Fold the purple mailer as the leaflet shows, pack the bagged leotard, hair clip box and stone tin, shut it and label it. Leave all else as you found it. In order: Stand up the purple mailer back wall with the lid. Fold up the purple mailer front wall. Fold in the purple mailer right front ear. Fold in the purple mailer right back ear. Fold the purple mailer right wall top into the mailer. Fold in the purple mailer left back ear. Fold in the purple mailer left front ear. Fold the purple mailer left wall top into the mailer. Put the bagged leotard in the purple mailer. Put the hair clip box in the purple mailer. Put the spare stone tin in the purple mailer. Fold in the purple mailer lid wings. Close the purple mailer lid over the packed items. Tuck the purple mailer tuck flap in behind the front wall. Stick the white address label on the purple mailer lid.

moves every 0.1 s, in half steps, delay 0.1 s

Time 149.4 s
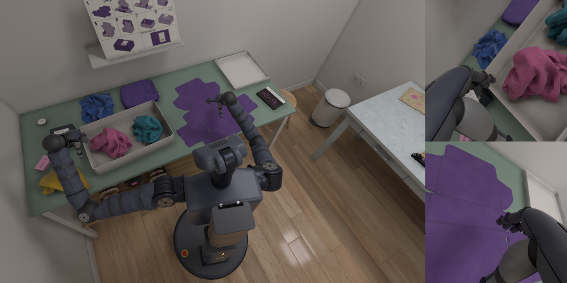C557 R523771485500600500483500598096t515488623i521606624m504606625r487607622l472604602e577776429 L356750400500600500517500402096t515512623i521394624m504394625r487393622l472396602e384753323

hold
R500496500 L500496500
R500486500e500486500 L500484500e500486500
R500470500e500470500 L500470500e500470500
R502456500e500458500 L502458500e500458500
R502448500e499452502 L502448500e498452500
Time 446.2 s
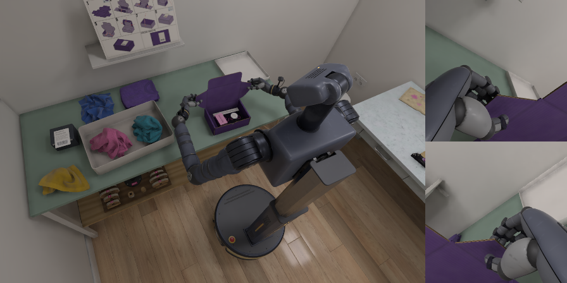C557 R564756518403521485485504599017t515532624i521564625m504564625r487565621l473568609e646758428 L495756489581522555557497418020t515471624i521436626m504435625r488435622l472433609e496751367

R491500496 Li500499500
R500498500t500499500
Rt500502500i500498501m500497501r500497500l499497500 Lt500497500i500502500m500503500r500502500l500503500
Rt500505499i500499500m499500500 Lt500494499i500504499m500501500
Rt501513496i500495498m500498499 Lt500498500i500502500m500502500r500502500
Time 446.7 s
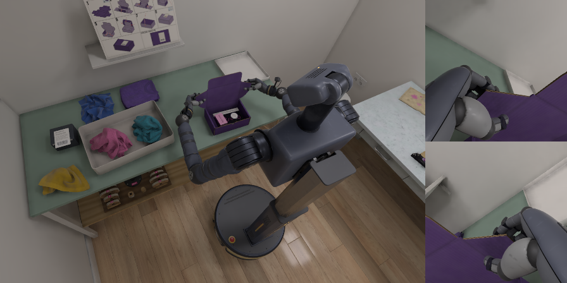C557 R562756517404522484485504599016t515532624i521563626m504563625r487563621l472565609e646757429 L497756490580522555557497418016t515468624i521438625m504437625r488437622l472435609e497751367

Rt500503499i500497499m500499499l500499500 Lt500495498i500504499m500502499
Rt501506498i500495499m500497499r500497500l500497500 Lt500499500i500502500m500503500r500503500l500503500
Rt499496502i500499501m500497501 Lt500496499i500502499m500501499
Rt500499501i500501501m500500501r500498500 Lt501488496i500506498m500503499
Rt501510496i500496498m500498499 Lt500501500i501500500m501500500
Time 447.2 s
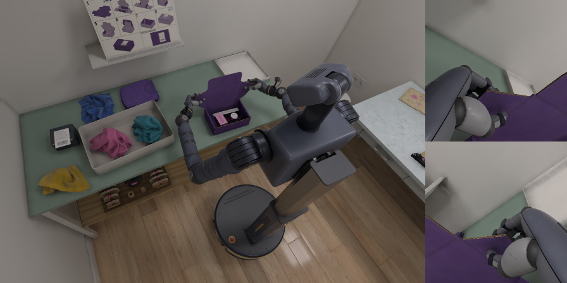C557 R562756517404522484485504599008t515537623i521559625m504561625r487560621l472562609e646757429 L497756490580522555557497418008t515464623i521441624m504440624r488440622l472438609e496751367

Rt503523490i500488495m500494497 Lt501495499i500503500m500502500
Rt502518493i500491497m500495498r500497500l500496500 Lt501488496i499507498m500504499r500504500l500504500
Rt501510496i500494498r500496500 Lt502485494i499509497m500505498r499500500l501500500
Rt501508497r500497499l501498499 Lt501490496m500504499r500505500l501504500
Rt501512495i499492497m500497499r501497499l501498499 Lt501490496i500508497r500505500l500501500
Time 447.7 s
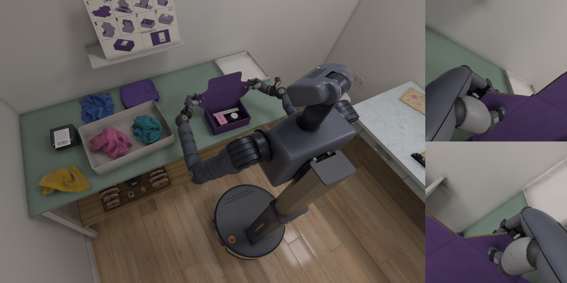C557 R562756517404522484485504599000t516543621i521557624m504558624r487558622l472560609e646757429 L497756490580522555557497418000t516457621i520444624m504443624r487442622l473440609e496751367

Rt502519491i499488495m500496498r501496499 Lt502485494i500511496m500505499r501505499
Rm500495498l500499500 Lt502482491i500512495m501505498r501505498l500501500
Rt502520490i499488495 Lt502480490i499512495
Ri499487495r500496498 Lt502478489i499514494m500506497l501502500e489496498
Rm501495498 Lt502479490e467482491
